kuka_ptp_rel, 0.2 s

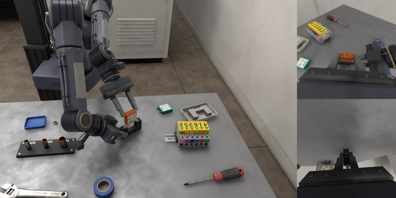R joints 53 34 -22 88 50 71 37, 342 -533 875, 52 48 -71, -68 73 0, 17. L joints -67 85 11 43 -63 36 -120, 364 -500 959, 52 -56 -64, -73 -68 -1, 44. Torso joints 512. Camera 444 -1119 1525, -1 77 -63, 100 5 4

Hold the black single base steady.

R: GRIP(0.0)
L: PTP_REL {A1 -0.08, A2 0.06, A3 -0.05, A4 -0.01, A5 -0.01, A6 -0.01, A7 0.11}
L: GRIP(34.0)
